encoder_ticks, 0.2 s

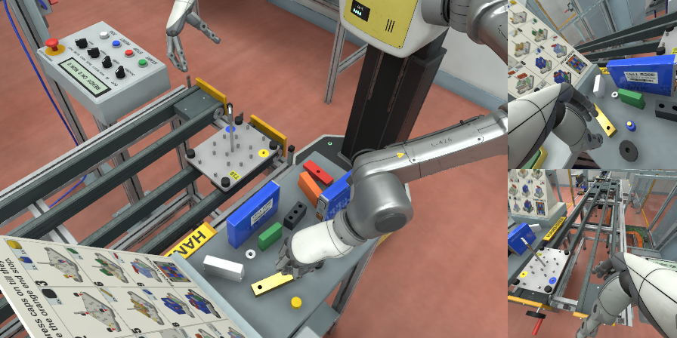R joints 44 65 -22 105 -97 82 -127, 564 -228 172, -25 46 -85, 96 -1 -29, 104, tips 9 -10 133, 25 112 135, 7 113 135, -11 113 131. L joints 82 71 -95 90 96 -32 9, 746 364 79, -2 -3 -100, -89 45 0, 33, tips 15 -26 134, 26 -75 136, 7 -75 135, -11 -43 71. Torso joints 705. Base. Camera 1049 573 815, -41 -48 -78, -77 64 0
2544,2791,1793,3241,949,2976,601,104,9,-10,133,25,112,135,7,113,135,-11,113,131,2986,2855,971,3070,3145,1680,2148,33,15,-26,134,26,-75,136,7,-75,135,-11,-43,71,705,0,0,2048

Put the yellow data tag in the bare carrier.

2544,2792,1793,3242,950,2976,600,104,9,-10,133,25,112,135,7,113,135,-11,113,131,2947,2805,1018,2943,3232,1651,1988,33,14,-27,135,26,-75,136,7,-75,136,-11,-44,70,705,0,0,2048
